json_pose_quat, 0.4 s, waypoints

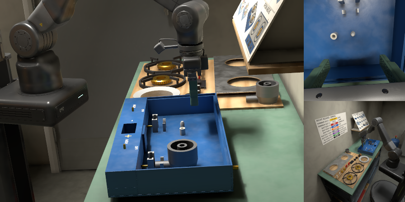R 633 -100 934, 1 -1 -100, -31 95 -1, 92. Base. Camera 1037 -1394 1416, -36 87 -34, 93 35 -8
{"arm": {"position": [0.633, -0.100, 0.934], "rotation": [0.002, -0.157, 0.988, -0.003], "gripper": 0.092}, "base": [0.000, 0.000, 0.000]}

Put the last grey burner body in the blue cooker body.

{"arm": {"position": [0.694, 0.056, 0.933], "rotation": [0.002, -0.154, 0.988, -0.003]}}
